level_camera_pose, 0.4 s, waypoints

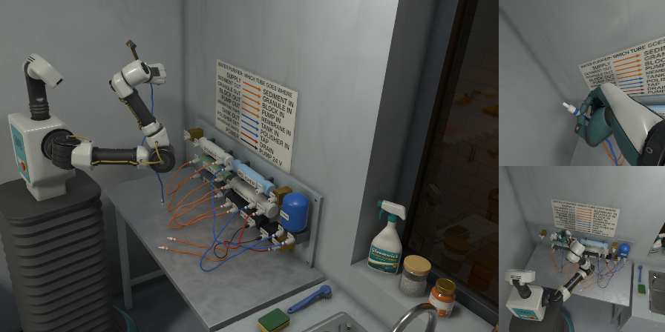R -368 459 1713, -45 44 78, 84 -10 54, 0, tips 17 36 108, 19 52 109, 7 45 63, -10 43 56, -22 42 51. Base. Camera 1970, 2 44 90, 100 -5 0
R408615678455544578584490554000t500500500i500500500m500500500r500500500l500500500 B500500500

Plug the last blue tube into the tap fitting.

R408615679455544578584490554000t501508496i501493496m500500501 B499498489
